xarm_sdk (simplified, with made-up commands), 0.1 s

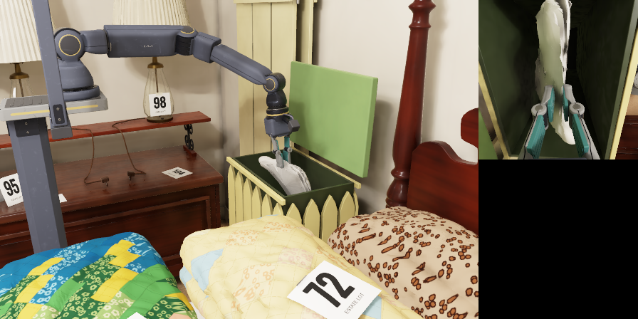R 636 -228 787, 8 -10 -99, -100 0 -8, 11. Camera 55 -1269 1218, 37 87 -33, 92 -40 -2
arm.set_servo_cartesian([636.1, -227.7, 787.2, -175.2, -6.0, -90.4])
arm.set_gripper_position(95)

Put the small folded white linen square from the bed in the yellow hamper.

arm.set_servo_cartesian([637.2, -226.0, 732.2, -173.3, -7.7, -90.6])
arm.set_gripper_position(51)
